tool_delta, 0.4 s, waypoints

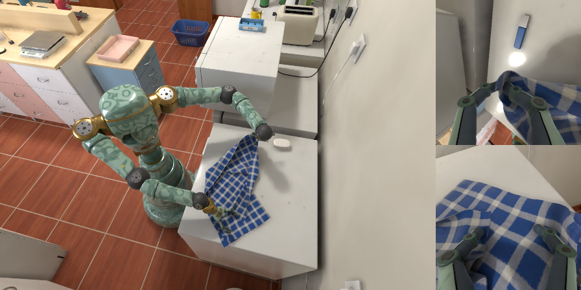R 33 922 238, 75 57 -33, -47 10 -88, 56, tips 0 -34 96, 0 33 97. L 159 864 634, -5 84 53, -6 53 -85, 0, tips 0 -2 94, 0 -11 96. Camera 1784, -3 83 56, 100 3 0

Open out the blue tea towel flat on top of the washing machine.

R491501487500500500505t500500500i500505500 L500500500t500486489i500526484
